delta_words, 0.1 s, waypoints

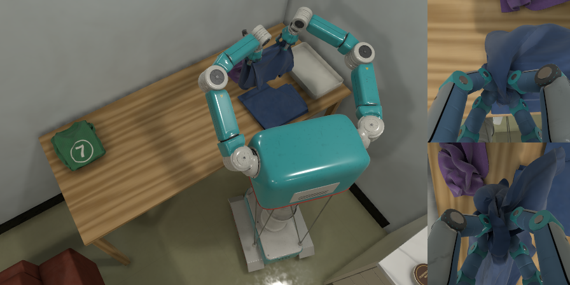R 331 1233 1192, -20 96 22, -12 20 -97, 7, tips 0 -9 119, 10 0 119, 0 11 117, -12 0 118. L 167 1230 1096, -10 96 28, 26 -24 93, 4, tips 0 12 118, 5 0 118, 0 -6 119, -11 0 119. Base. Camera 2351, 0 88 47, 100 0 0

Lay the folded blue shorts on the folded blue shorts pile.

R right 1 down 1 away 1 tipaway 1 tipleft 1 close 7t500524480i467500468m500471474r532500472 L left 1 near 1 tipaway 1 tipleft 1 close 4t500478483i469500467m500533466r536500466 B500500501
